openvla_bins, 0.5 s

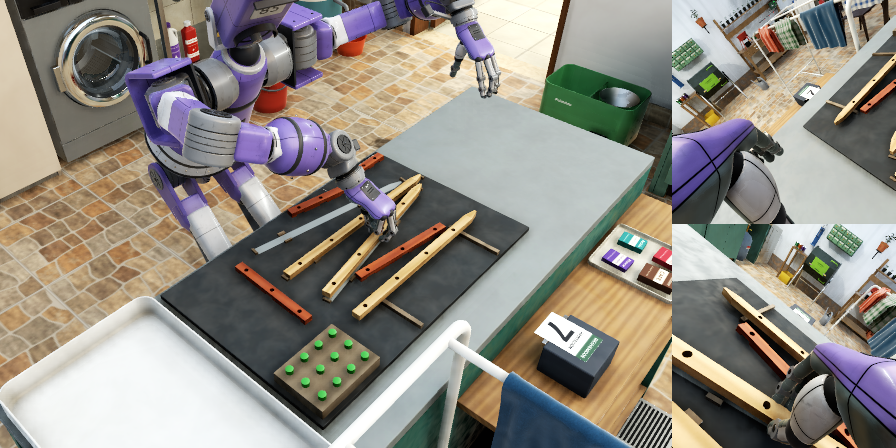R 94 18 1466, 3 76 65, 84 34 -43, 15, tips 16 31 125, 25 60 126, 6 61 125, -10 43 56. L 321 -341 1585, 0 76 65, -54 -55 64, 96, tips 15 12 123, 21 -106 124, 4 -106 125, -13 -107 122. Base. Camera 1007, 0 -76 -65

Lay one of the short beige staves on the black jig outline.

128 131 130 128 128 128 1 128 128 128 128 128 128 128 128 128 128 128 128 128 128 128 128 128 128 255 128 128 128 128 128 128 128 128 128 128 128 128 128 128 128
